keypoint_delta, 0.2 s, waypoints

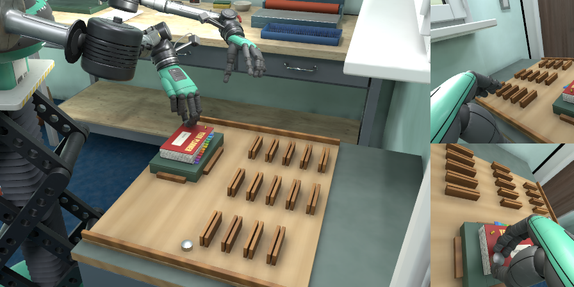R -72 495 943, 3 100 -3, 58 -4 -82, 15, tips 15 32 124, 24 61 125, 6 62 125, -10 43 56, -22 42 51. L 65 443 1108, -11 78 -62, -59 45 67, 96, tips 15 12 123, 21 -106 124, 4 -106 125, -13 -107 122, -28 -104 102. Base. Camera 580, 0 52 86, 100 0 0

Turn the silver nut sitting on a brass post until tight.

R500501500507499487490500510t501504499i500499500m500495498r500500500l501499501 L500500499 B500500500
